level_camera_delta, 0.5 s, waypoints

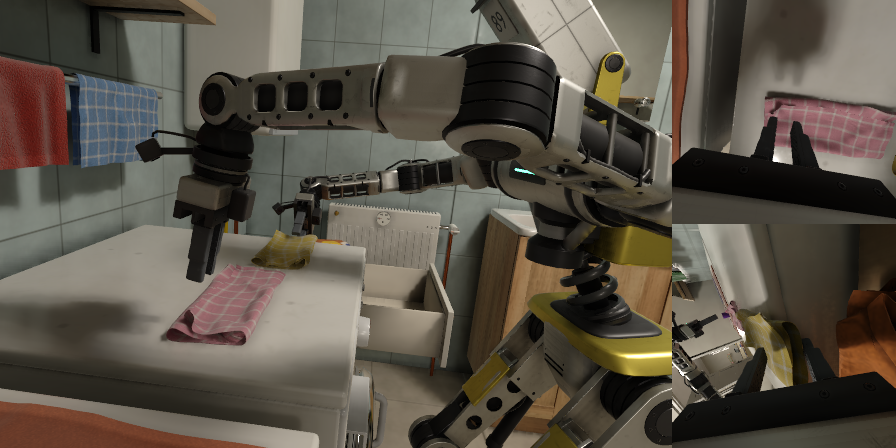R -76 271 1012, -9 49 -86, 5 87 49, 50. L -158 183 509, -18 98 2, 13 0 99, 20. Base. Camera 1120, 2 22 98, 100 -8 0

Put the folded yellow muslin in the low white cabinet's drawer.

R500496505500500500477 B500500500
